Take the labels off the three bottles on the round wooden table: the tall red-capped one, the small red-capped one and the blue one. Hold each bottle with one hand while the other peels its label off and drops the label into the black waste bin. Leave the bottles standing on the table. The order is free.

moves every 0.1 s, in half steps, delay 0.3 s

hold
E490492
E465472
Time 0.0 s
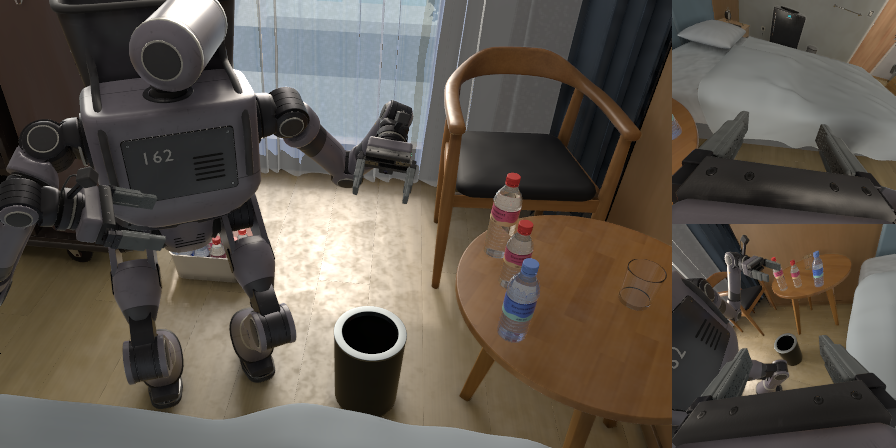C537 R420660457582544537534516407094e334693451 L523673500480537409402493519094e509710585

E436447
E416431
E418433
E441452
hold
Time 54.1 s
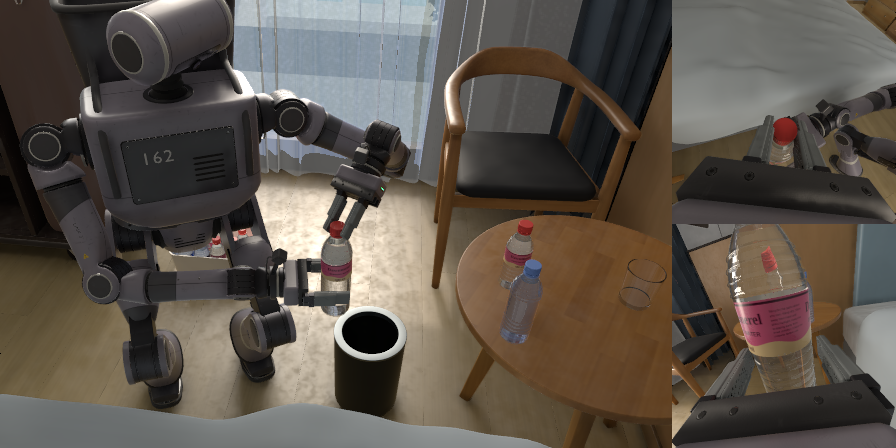C537 R508714478600503508508500400088e381716480 L500680476458563434416500554029e534691567

hold
R500500500500500500495
hold
R500500500500500500495
R500498500
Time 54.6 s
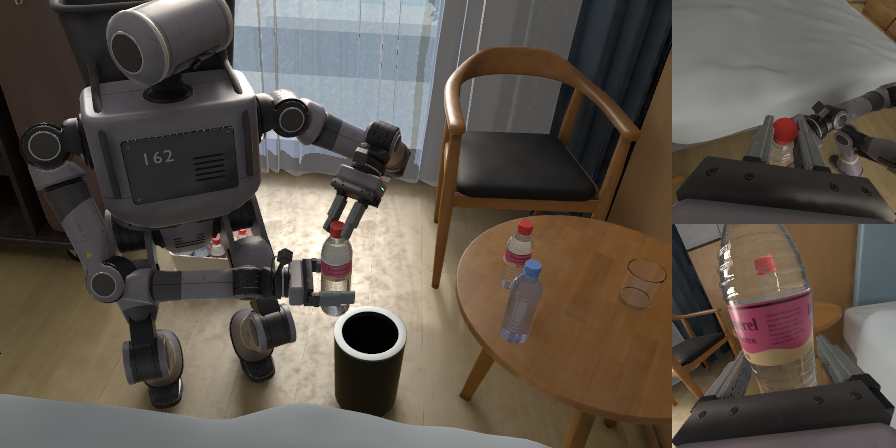C537 R509714478600503508508500400088e382715480 L500680476458563434416500554029e534691567

R500498500500500500495
hold
R500500500500500500495
hold
R500500500500500500495
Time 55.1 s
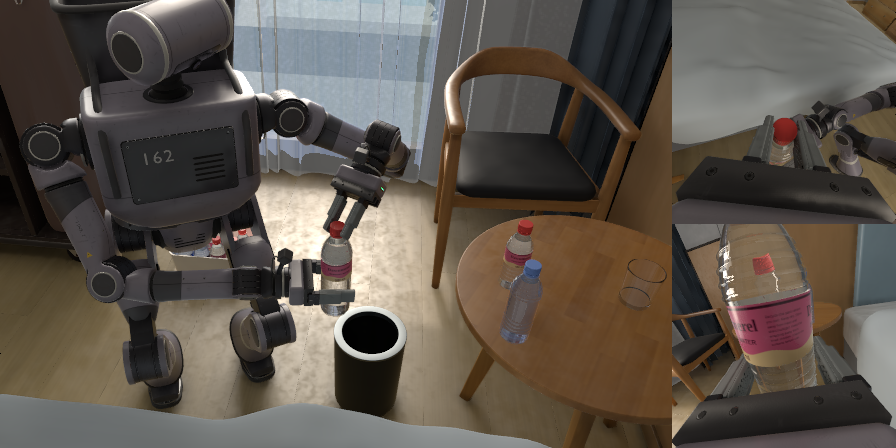C537 R509714478600503508508500400078e382715480 L500680476458563434416500554029e534691567

hold
R498500501500500500495
hold
R500500500500500500495
hold
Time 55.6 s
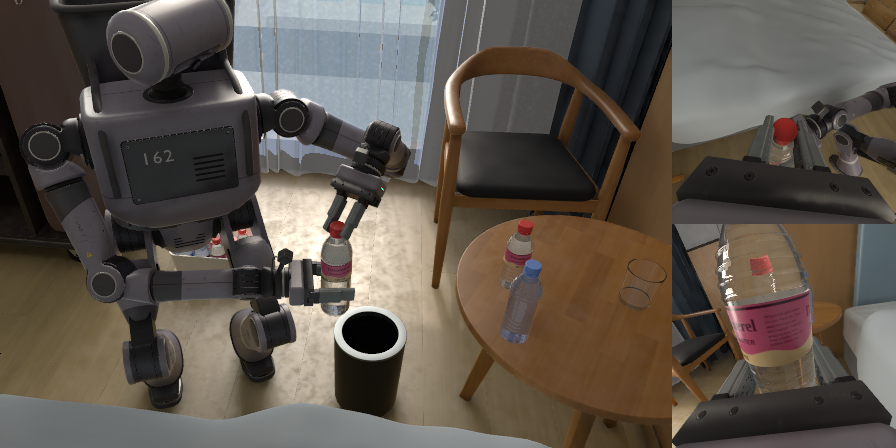C537 R509714478600503508508500400066e382715480 L499680476458563435416500554029e534691567

R500500500500500500495
hold
R500500500500500500495
hold
R500500500500500500490
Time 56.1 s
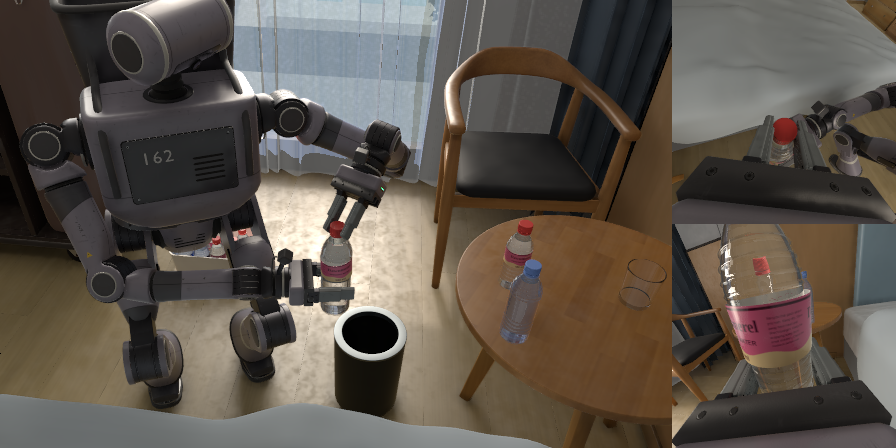C537 R509714478600503508508500400062e382715480 L500680476458563435416500554029e534691567

hold
hold
hold
L500500500500500500520
R498498501500500500504
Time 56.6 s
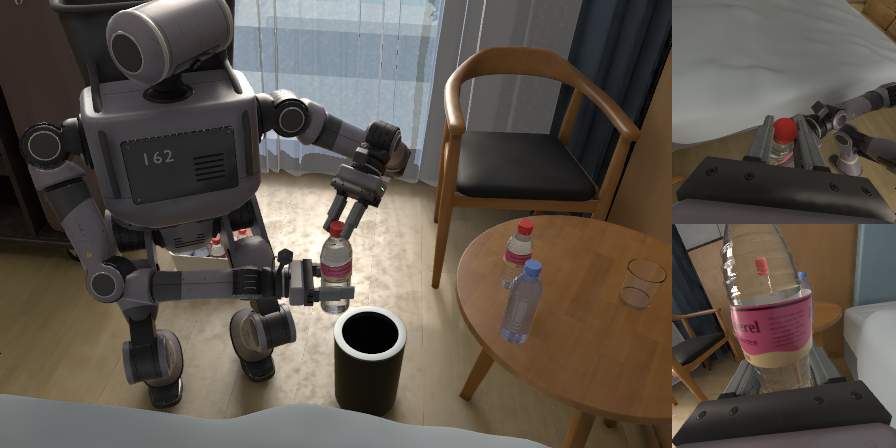C537 R509714478600503508508500400058e382715479 L500680476458563435416500554029e534691567

R500498500
hold
hold
hold
L499498503
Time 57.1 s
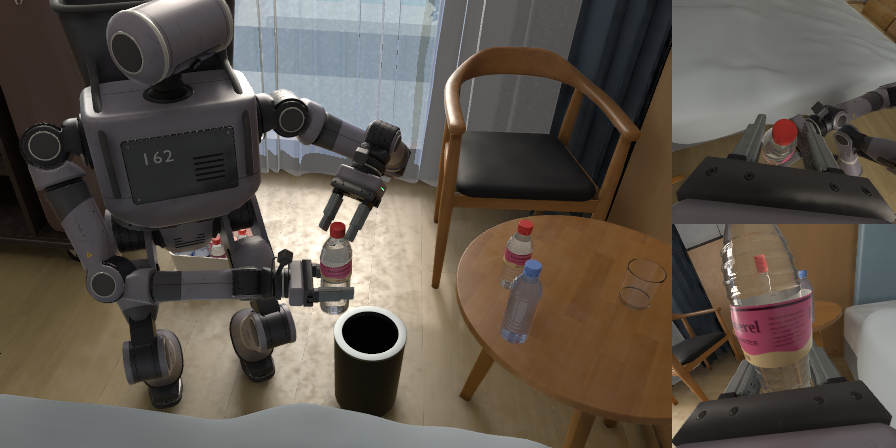C537 R509714478600504508508500400058e382715479 L500680476458563435416500554049e534691567

R500496500 L504492507
L508484514
L516470525
L521460534498500501500
R501498502500498500500 L526462538491498505500
